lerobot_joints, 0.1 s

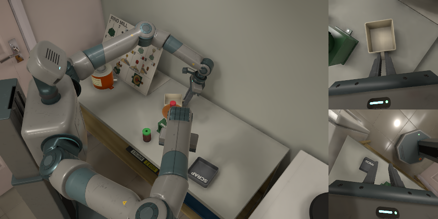R joints 120 50 -101 124 -67 86 7, 476 -223 254, 1 5 -100, -90 43 2, 37. L joints 99 29 -121 72 -65 86 22, 646 282 41, -33 8 -94, 22 97 0, 12. Torso joints 645. Base. Camera 303 -850 1217, 13 68 -72, 98 -20 0
{"right_j1.pos": 119.9, "right_j2.pos": 50.1, "right_j3.pos": -101.3, "right_j4.pos": 123.7, "right_j5.pos": -67.3, "right_j6.pos": 86.4, "right_j7.pos": 7.2, "right_grip.pos": 29, "left_j1.pos": 99.3, "left_j2.pos": 29.4, "left_j3.pos": -121.4, "left_j4.pos": 71.8, "left_j5.pos": -65.1, "left_j6.pos": 85.8, "left_j7.pos": 22.0, "left_grip.pos": 10, "t1.pos": 645.2, "forward.pos": 0.0, "left.pos": 0.0, "turn_left.pos": 0.0}

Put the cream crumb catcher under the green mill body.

{"right_j1.pos": 120.0, "right_j2.pos": 50.1, "right_j3.pos": -101.3, "right_j4.pos": 123.8, "right_j5.pos": -67.3, "right_j6.pos": 86.4, "right_j7.pos": 7.2, "right_grip.pos": 29, "left_j1.pos": 104.2, "left_j2.pos": 32.4, "left_j3.pos": -121.1, "left_j4.pos": 84.9, "left_j5.pos": -67.8, "left_j6.pos": 86.2, "left_j7.pos": 21.4, "left_grip.pos": 0, "t1.pos": 645.2, "forward.pos": 0.0, "left.pos": 0.0, "turn_left.pos": 0.0}
